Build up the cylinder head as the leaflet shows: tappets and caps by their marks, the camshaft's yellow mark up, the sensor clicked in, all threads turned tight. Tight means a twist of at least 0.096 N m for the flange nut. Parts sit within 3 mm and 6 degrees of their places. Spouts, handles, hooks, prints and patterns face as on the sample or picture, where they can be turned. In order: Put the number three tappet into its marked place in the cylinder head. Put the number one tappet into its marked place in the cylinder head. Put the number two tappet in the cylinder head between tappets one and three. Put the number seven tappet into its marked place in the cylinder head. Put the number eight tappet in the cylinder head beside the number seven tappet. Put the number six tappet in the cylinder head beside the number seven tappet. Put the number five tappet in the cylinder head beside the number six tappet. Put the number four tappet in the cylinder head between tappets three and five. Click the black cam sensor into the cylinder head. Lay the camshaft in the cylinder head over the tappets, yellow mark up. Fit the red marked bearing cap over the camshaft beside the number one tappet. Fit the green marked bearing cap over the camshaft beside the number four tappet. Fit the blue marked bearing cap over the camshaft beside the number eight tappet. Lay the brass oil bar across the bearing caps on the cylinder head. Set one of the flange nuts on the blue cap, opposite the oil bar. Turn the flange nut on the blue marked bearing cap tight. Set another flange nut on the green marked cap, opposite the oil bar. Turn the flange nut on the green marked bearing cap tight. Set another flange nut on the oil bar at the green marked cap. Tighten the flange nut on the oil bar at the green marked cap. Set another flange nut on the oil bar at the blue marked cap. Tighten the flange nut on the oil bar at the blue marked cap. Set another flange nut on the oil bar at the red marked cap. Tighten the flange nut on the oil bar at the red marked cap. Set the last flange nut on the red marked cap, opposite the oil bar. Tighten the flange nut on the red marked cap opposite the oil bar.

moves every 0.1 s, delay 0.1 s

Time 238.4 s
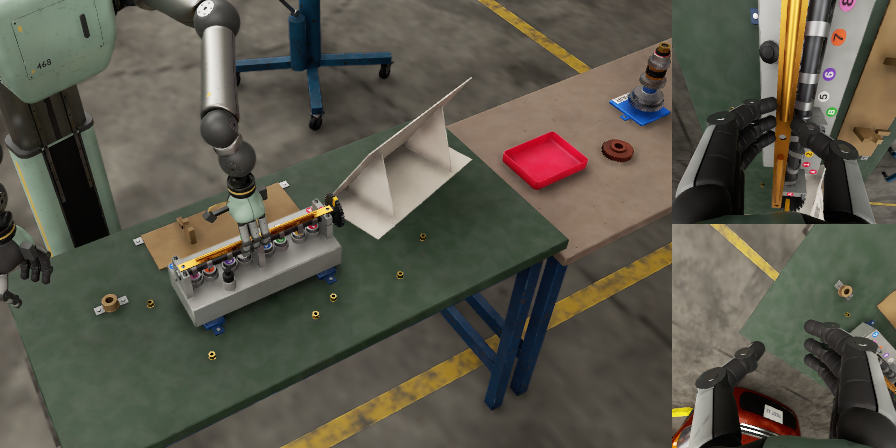C545 R351776483500600500528500596045t500468645i523531647m500531647r477531647e285693516 L449813549503600498451503587014t500516644i523484646m500484646r477485647e432716617

L499504500
hold
hold
Lt500487495i500508498r500510496
hold
hold
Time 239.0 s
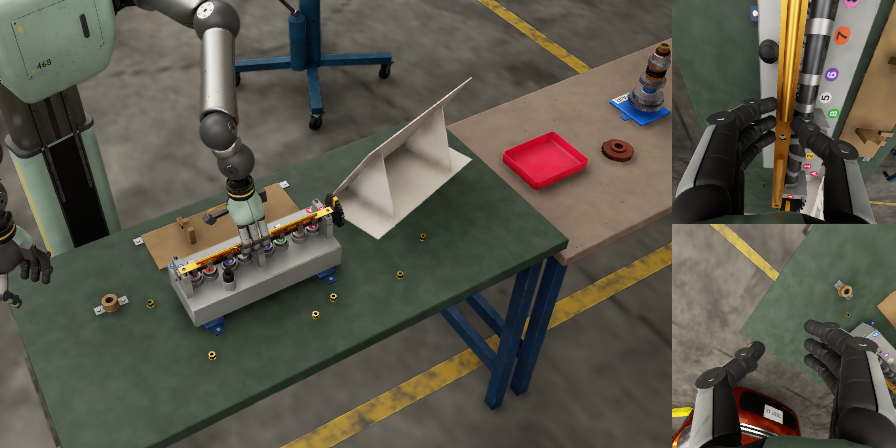C545 R351776483500600500528500596045t500468645i523531647m500531647r477531647e285693516 L449814549504600498451504587014t500516644i523484646m500484646r477485647e432717617

hold
hold
hold
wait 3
L499499499500500501500
L499498499500500502500
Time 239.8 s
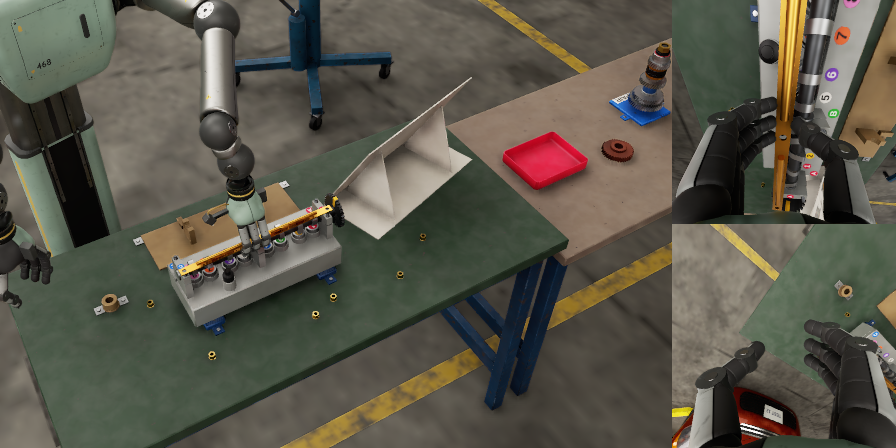C545 R351776483500600500528500596045t500468645i523531647m500531647r477531647e285693516 L449814549504600498451503587014t500516645i523484647m500484646r477485646e432717617

L499500500
L499501500
hold
hold
hold
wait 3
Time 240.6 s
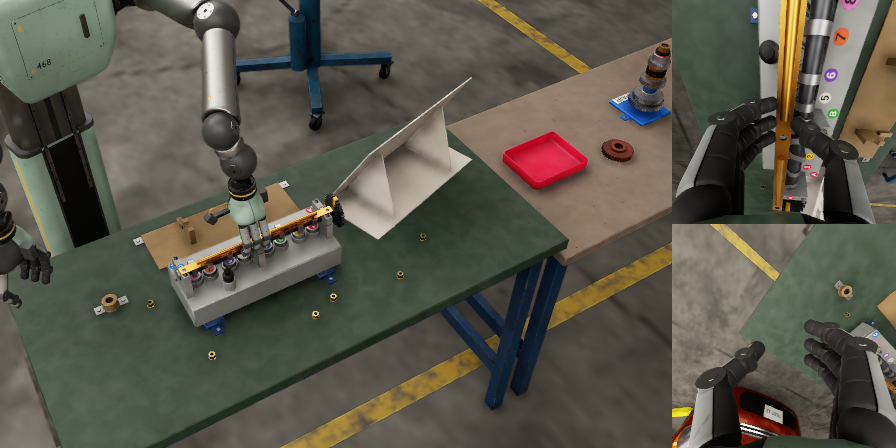C545 R351776483500600500528500596045t500468645i523531647m500531647r477531647e285693516 L449814549502600498451503587014t500516645i523484647m500484646r477485646e432717617

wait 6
L499501500
L499502499
L499502499500501500500
L498502500
L499502500
L499502500
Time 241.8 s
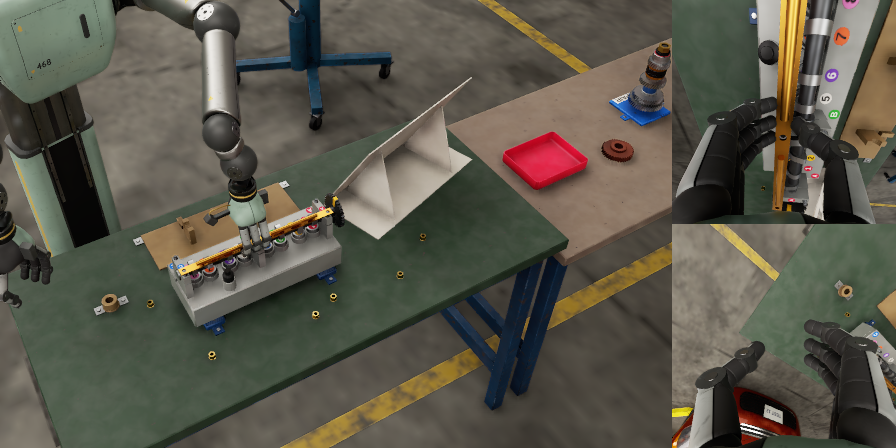C545 R351776483500600500528500596045t500468645i523531647m500531647r477531647e285693516 L449815549502600498451502587014t500516645i523484647m500484646r477485646e432718617

hold
L498501500
hold
L499501500
hold
hold
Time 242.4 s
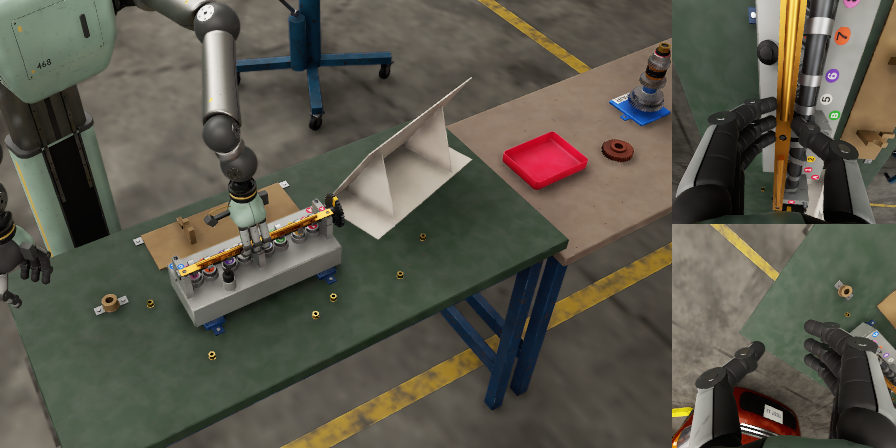C545 R351776483500600500528500596045t500468645i523531647m500531647r477531647e285693516 L449816549502600498451503587014t500516645i523484647m500484646r477485646e432719617

hold
hold
Lt500487495i500509496m500506498
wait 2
L498502499499500500500
L498503499
L499504500
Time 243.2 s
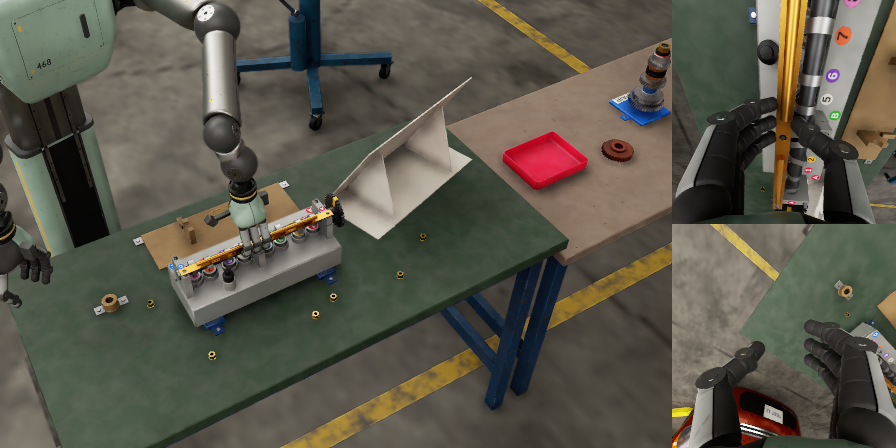C545 R351776483500600500528500596045t500468645i523531647m500531647r477531647e285693516 L449816549502600498451503587014t500517645i523485646m500485646r477485646e432719617

L498504500
L498503500
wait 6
Lt500493498i500504499m500503500r500504499
Lt500501500i500501500m500501500r500501500
Li500499500m500499500r500499500
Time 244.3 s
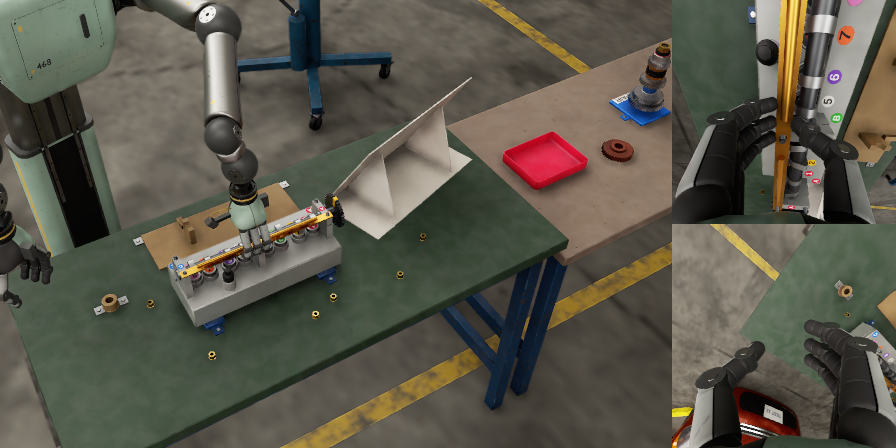C545 R351776483500600500528500596045t500468645i523531647m500531647r477531647e285693516 L449818549502600497451503587015t500517645i523485646m500484646r477485646e432720617

L499501499
Lt500500499i500499500m500499500r500499500
Lt500501500i500499500m500498500r500498500
Lt500505500i500495500m500495500r500495500
Lt500506500i500495500m500494500r500495500
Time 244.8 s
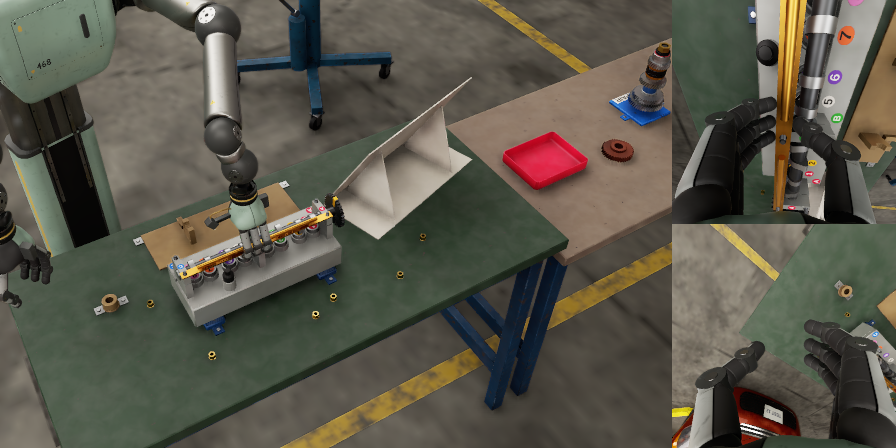C545 R351776483500600500528500596045t500468645i523531647m500531647r477531647e285693516 L449818549502600497451503587019t500519645i523483646m500482646r477483647e432720617

L498500500t500507500m500496500r500496500
Lt500507500r500497500
Lt500506500
Lt500505500
Lt500505501
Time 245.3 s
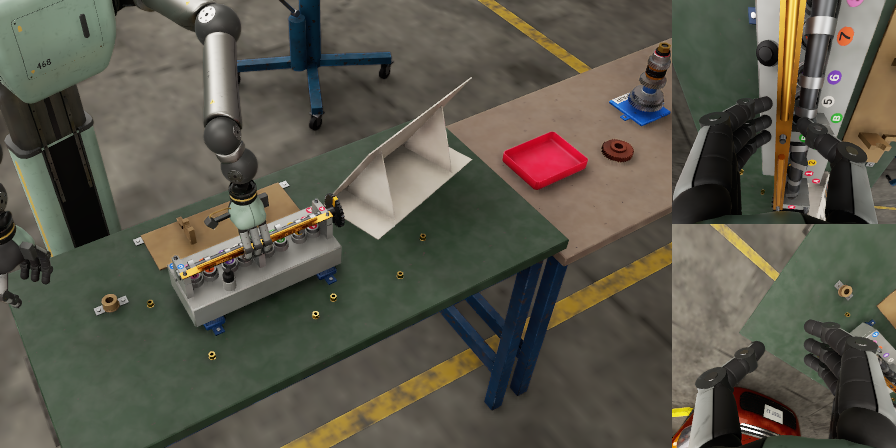C545 R351776483500600500528500596045t500468645i523531647m500531647r477531647e285693516 L449818549502600497451503587029t500524644i523478646m500478646r477478647e432720617

hold
Lt500502501
hold
Lt500501501
hold
Lt500500501
Lt500500501
hold
Rt500497501i500503500m500502501r500503501 Lt500499501
Rt500487504i500521502m500512503r500516502
Rt500475504i500547497m500527503r500543498
Rt500465501i500559487m500536500r500557489 Lt500499500
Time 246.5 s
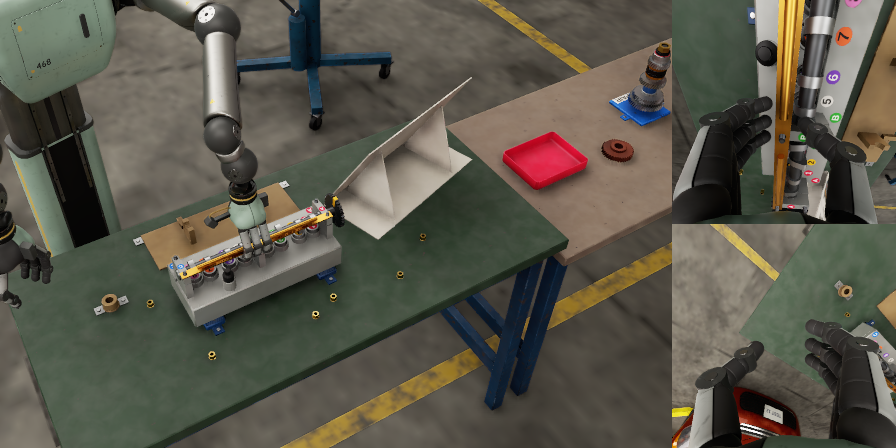C545 R351775483500600500528500596052t500465646i523536648m500534648r477536648e285693516 L449817549501600497451503587030t500525645i523478646m500478646r477477647e432720617

Rt500469497i500543486m500531497r500547486
Rt500479496i500529484r500528487 Lt500499500
Rt500487496i500515489r500516489
Rr500510492 Lt500498500
hold
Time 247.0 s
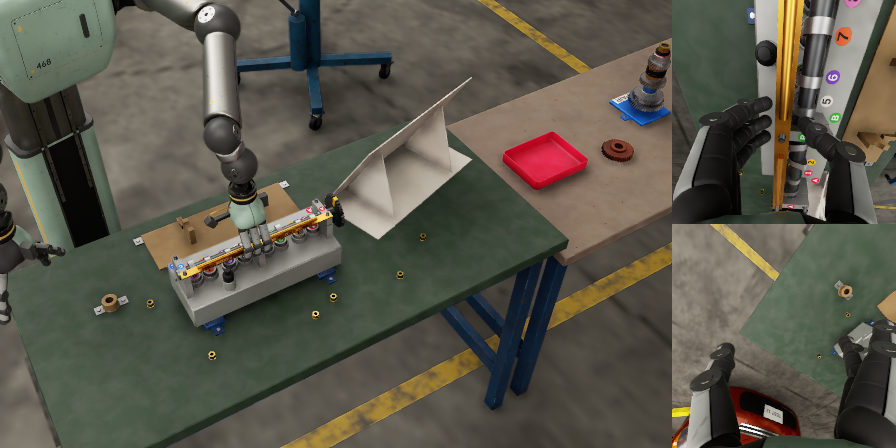C545 R351775483500600500528500596126t500429646i523600632m500573647r477596635e285693516 L449817549501600498451503587029t500525645i523478646m500478646r477477647e432720617

R499498501t500502499m500497499 L500498499
R501492503t500506500m500494500e510487505 L500489500
R505496510t500510500m500491500e511485506 L503477506
R511510520500499500500t500511500m500490500 L507467517t500500499
R516526527500498500500t500509500m500489500 L513465529500503500500
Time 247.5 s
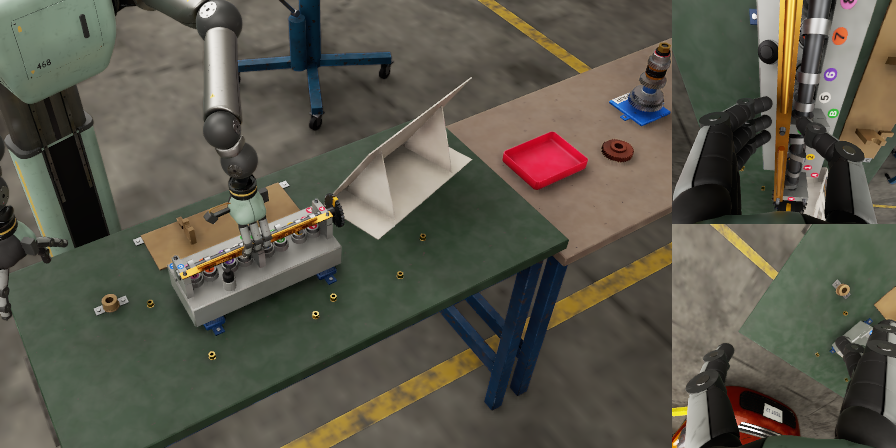C545 R352774485500600500528500596118t500431645i523599632m500567647r477602629e286690517 L450812550502600497451503587028t500523645i523478646m500478646r477477647e434716619

R520539532501497500500t500507499m500490499 L519470540500508500500
R523547535501496499500t500506499m500489499 L524475548501511500500t500501500
R523548536501495499500t500506500m500489500 L525478552501513500500
R522548535502495499500t500507500m500489500 L524480552501515501500e521482554
R522549536502494499500t500508500m500489500 L525480553502517500500e516482553
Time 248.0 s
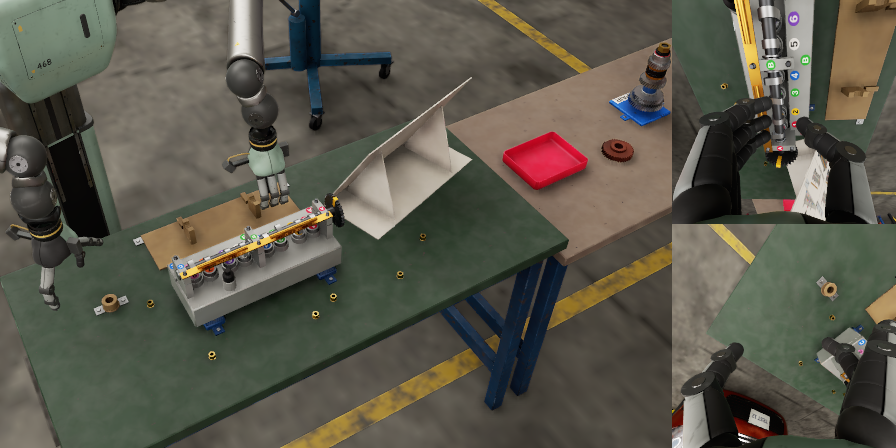C545 R364794502499600501522499598090t500443645i523599632m500551646r477602629e294698514 L462796572502600497465504594028t500524645i523478646m500478646r477477647e448704642

R522548535501494499500t500508500m500488500 L525480552502517500500e512486552
R522549535501494499500t500508500m500488500 L525480552502517500500e509489551
R522549536502494499500t500509500m500488500 L525481553502516500500e506490550
R523548536502494499500t500509500m500488500 L525480552501515500500e503491548
R522548533501495499500t500509500m500488500 L524481550501513500500
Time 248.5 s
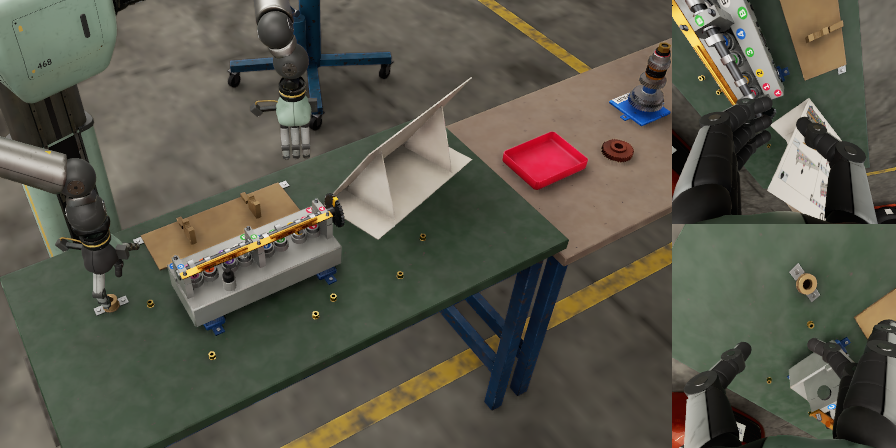C545 R377821521499600504511496599063t500453645i523599632m500534647r477602629e312711514 L477785601501600499497501600028t500524645i523478646m500478646r477477647e453695668

R519546530501496499500t500509500m500495500 L521482547501511500500
R513539523501497499500t500510500m500495500 L517485538501508500500
R506528512t500511500m500497500 L512490526501504500500
R501518504t500512499m500497500 L506494515
R499509500m500499500
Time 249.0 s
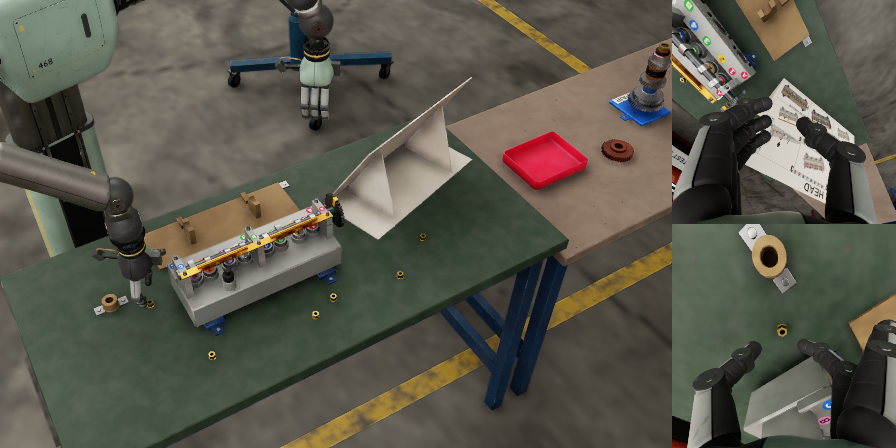C545 R387843535499600505504495600040t500465645i523599632m500523647r477602629e326726519 L489777624500600499514501599028t500524645i523478646m500478646r477477647e453692686

R499504500t500510497i500502498m500484495r500498502
R499501500t500501500i500503497m500499500r500501500
Rt500502501
Rt500506499i500503497m500495498r500499500
Rt500519493i500501499m500475488r500496503
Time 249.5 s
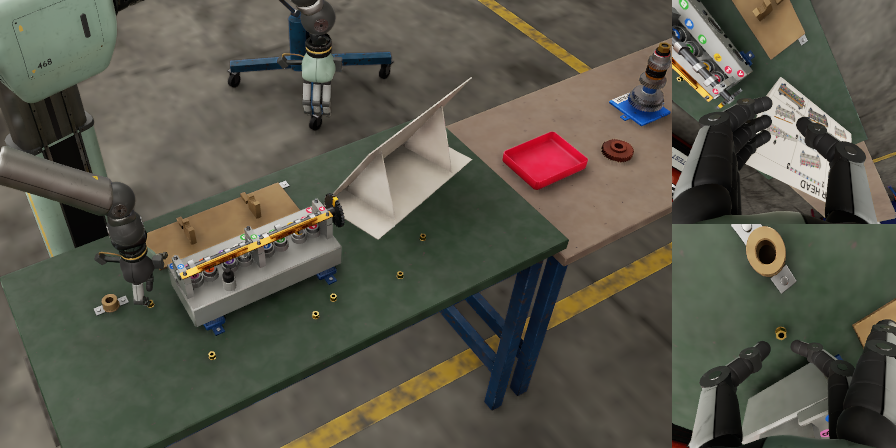C545 R388845535500600505504495600025t500475644i523598633m500517646r477603629e327728519 L489776625500600500514500599028t500524645i523478646m500478646r477477647e453692687

Rt500501500i500504496m500504501r500501499
Rt500497502r500502498
Rr500506495
Rm500508502r500504496 L498500500
hold
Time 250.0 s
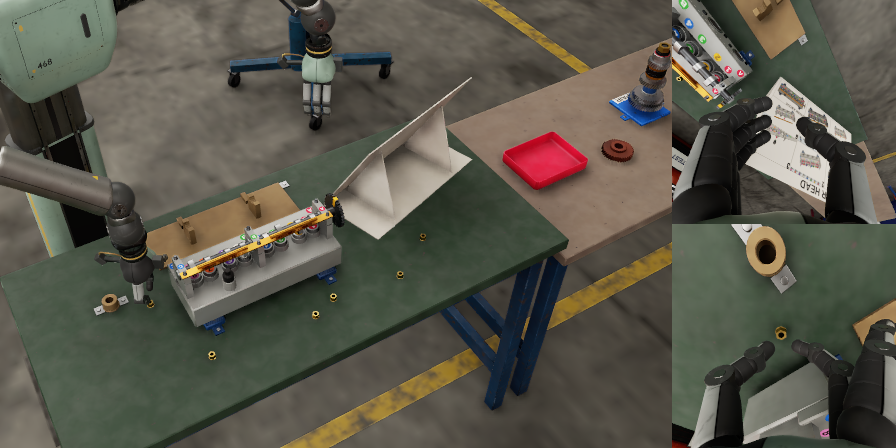C545 R388845535500600505504495600021t500479644i523598634m500518646r477598633e327728519 L489776625500600500514500599028t500524645i523478646m500478646r477477647e453692687

Rr500502498
R499501499
hold
hold
R499508499500499499500t500501500m500499500
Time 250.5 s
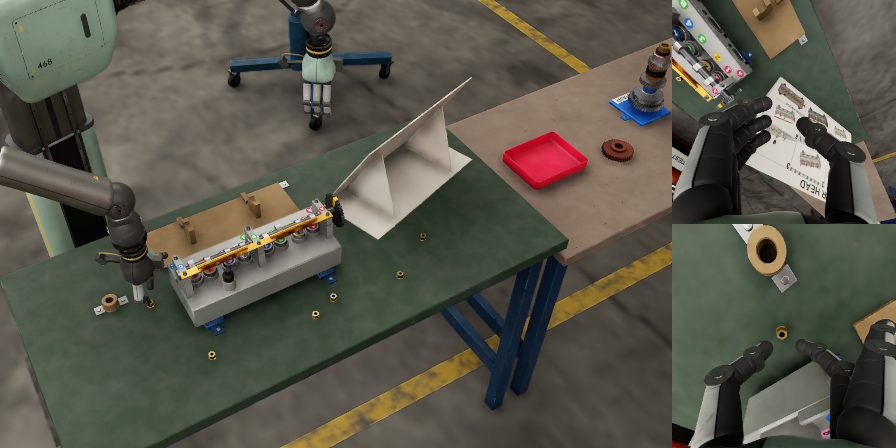C545 R388845535500600505504495600025t500478645i523598634m500521646r477602629e327728519 L489776625500600500514500599028t500524645i523478646m500478646r477477647e453692687

R498516499500498499500t500503499m500496499
R498519499500498500500t500510497i500503498m500485495r500496503
R498517499t500501500i500505496m500499500r500501500
R498511500r500501499
Ri500503497m500507503
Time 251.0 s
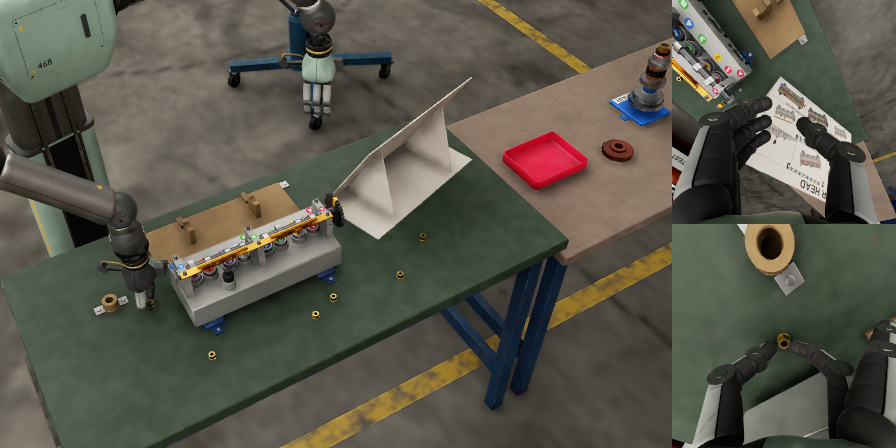C545 R388852535500600506502494600012t500483644i523600632m500512644r477600631e328733520 L489776625500600500514500599028t500524645i523478646m500478646r477477647e453692687

Rt500496501
hold
Rt500499501m500498500
Rt500502501m500495500
Rt500503501m500495500
Rt500503501m500495500
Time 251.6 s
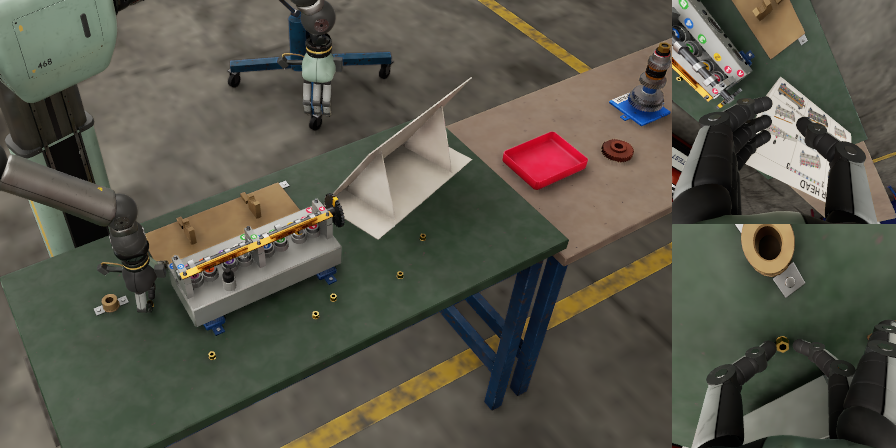C545 R387853535500600505502495600017t500482644i523600632m500517647r477602629e329733520 L489776625500600500514500599028t500524645i523478646m500478646r477477647e453692687

R499502500t500504501m500495500
Rt500504500m500495500
Rt500502499m500496498
Rt500506497i500501499m500489495r500496503
Rt500511495i500497502m500482491r500494505
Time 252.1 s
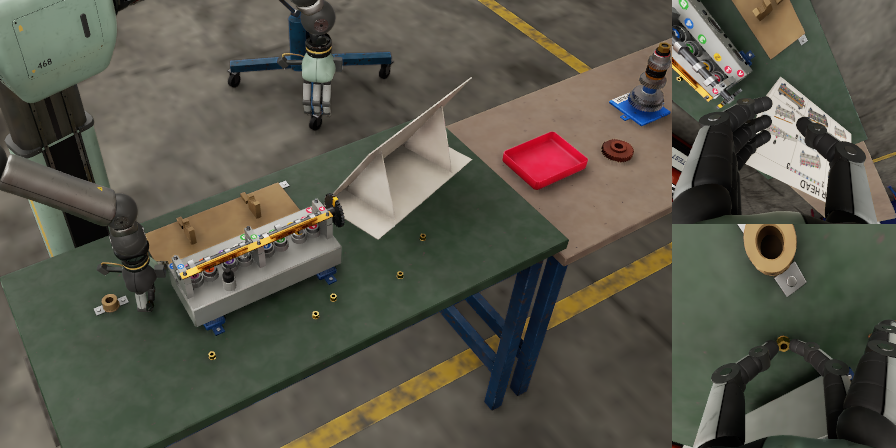C545 R388852535500600505502495600011t500485645i523600632m500513647r477602629e329733520 L489776625500600500514500599028t500524645i523478646m500478646r477477647e453692687

Rt500512495i500494504m500481491r500494505
Rt500512495i500494505r500494505
Ri500496503r500494505
Rr500493505
Ri500499501r500493504
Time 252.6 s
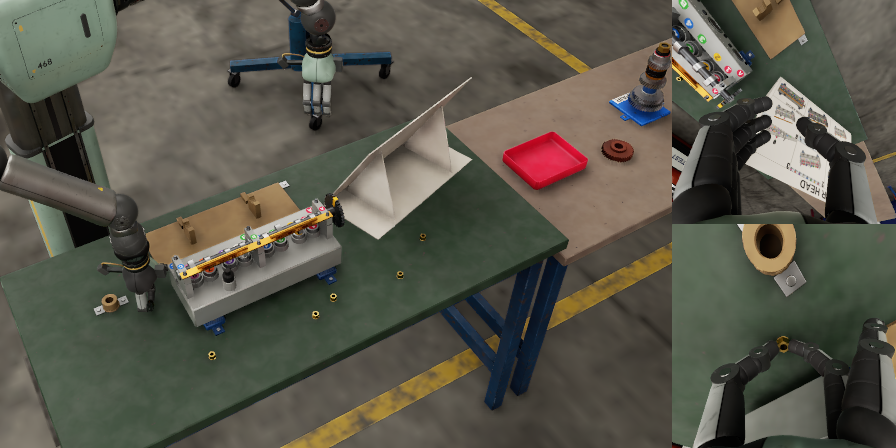C545 R388853535500600505501495600008t500486644i523591639m500512646r477594636e329733521 L489776625500600500514500599028t500524645i523478646m500478646r477477647e453692687

R498500500i500499501r500493504
R498492500r500493504
R499482500r500493504e507484503
R499478500500496500500r500493504e506482503
R498478500499490500500e509483503
